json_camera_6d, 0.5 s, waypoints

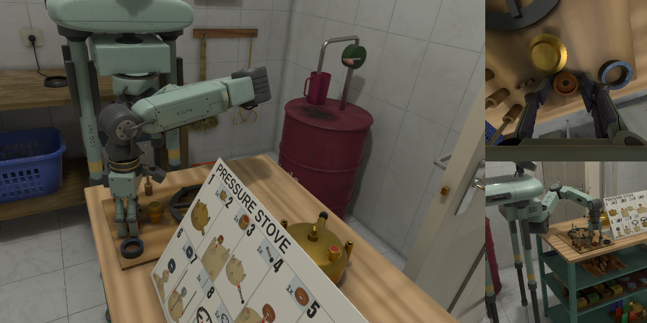R -263 138 805, -7 87 49, 6 49 -87, 55. Base. Camera 563, 7 -87 -49
{"arm": {"position": [-0.263, 0.138, 0.805], "rotation": [0.995, 0.031, 0.092, 0.064, 0.491, -0.869], "gripper": 0.055}, "base": [0.000, 0.000, 0.000]}

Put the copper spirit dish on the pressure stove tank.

{"arm": {"position": [-0.263, 0.138, 0.805], "rotation": [0.995, 0.031, 0.092, 0.065, 0.492, -0.868], "gripper": 0.015}, "base": [0.000, 0.000, 0.000]}
